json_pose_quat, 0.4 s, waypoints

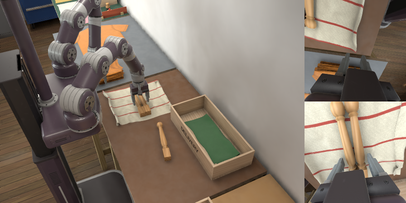R 398 138 837, 0 1 -100, 100 -7 0, 72. L 226 337 891, -1 0 -100, -100 1 1, 35. Base. Camera 64 -1060 1923, 24 71 -66, 93 -37 -6
{"right": {"position": [0.398, 0.138, 0.837], "rotation": [0.002, -0.730, -0.683, -0.003], "gripper": 0.072}, "left": {"position": [0.226, 0.337, 0.891], "rotation": [0.003, 0.705, -0.709, -0.002], "gripper": 0.035}, "base": [0.000, 0.000, 0.000]}

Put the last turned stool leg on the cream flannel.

{"right": {"position": [0.400, 0.088, 0.877], "rotation": [-0.002, -0.740, -0.672, -0.001], "gripper": 0.063}}
